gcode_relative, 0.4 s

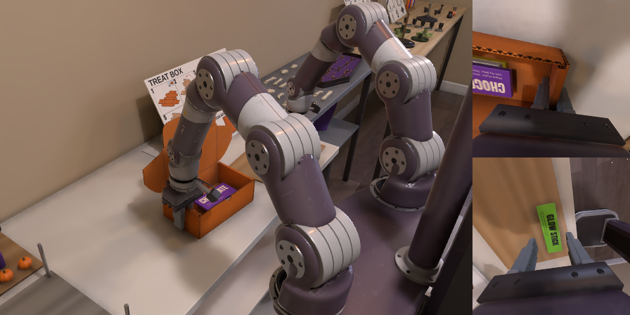R 423 -295 872, -1 1 -100, -100 -9 0, 57. L 476 108 823, 8 0 -100, -2 100 0, 13. Base. Camera -140 624 1526, 55 -64 -53, -74 -67 4

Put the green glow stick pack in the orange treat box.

T1 G91 G1 X0.0 Y0.2 Z-27.1
T2 G91 G1 X0.0 Y0.0 Z0.0 A0.0 B0.0 C0.0 S9.7
